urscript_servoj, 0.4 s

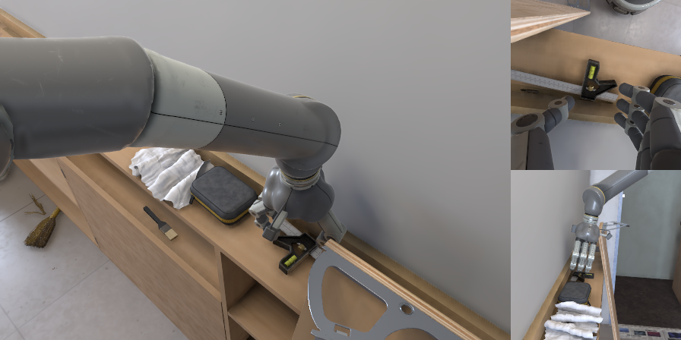R joints -69 44 18 85 -23 52 -122, 136 667 69, -8 17 -98, -96 -27 3, 74, tips 0 -50 176, 30 48 178, 0 48 178, -30 47 178. Torso joints 852. Camera 433 315 683, -54 45 -71, 64 77 0
servoj([-1.1994, 0.7621, 0.3177, 1.4796, -0.3991, 0.9002, -2.1284])
rq_move(130)
set_thumb([0.000, -0.050, 0.176])
set_index([0.030, 0.048, 0.178])
set_middle([0.000, 0.048, 0.178])
set_ring([-0.030, 0.047, 0.178])
set_torso([0.852])

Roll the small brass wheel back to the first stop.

servoj([-1.2006, 0.7618, 0.3183, 1.4783, -0.3998, 0.9045, -2.1291])
rq_move(157)
set_thumb([0.000, -0.033, 0.179])
set_index([0.030, 0.042, 0.181])
set_middle([0.000, 0.042, 0.181])
set_ring([-0.030, 0.042, 0.181])
